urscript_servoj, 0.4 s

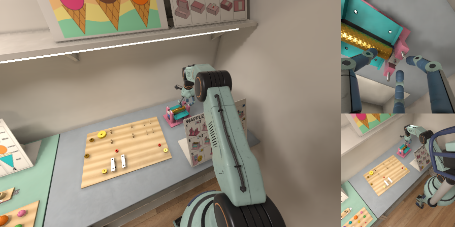R joints 18 57 57 -3 58 68, 641 -222 120, 4 -8 -100, 10 -99 8, 53, tips 0 -54 147, 20 16 148, -20 16 148. Torso joints 322. Base. Camera 41 178 754, 63 -28 -72, -40 -91 0
servoj([0.3093, 0.9965, 1.0015, -0.0504, 1.0175, 1.1875])
rq_move(159)
set_thumb([0.000, -0.054, 0.147])
set_index([0.020, 0.016, 0.148])
set_middle([-0.020, 0.016, 0.148])
set_torso([0.322])
set_base([0.000, 0.000, 0.0000])

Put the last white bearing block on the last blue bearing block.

servoj([0.2997, 0.9079, 1.0161, -0.0581, 1.0915, 1.1793])
rq_move(172)
set_thumb([0.000, -0.042, 0.148])
set_index([0.022, 0.014, 0.147])
set_middle([-0.021, 0.014, 0.147])
set_base([0.000, 0.000, -0.0001])
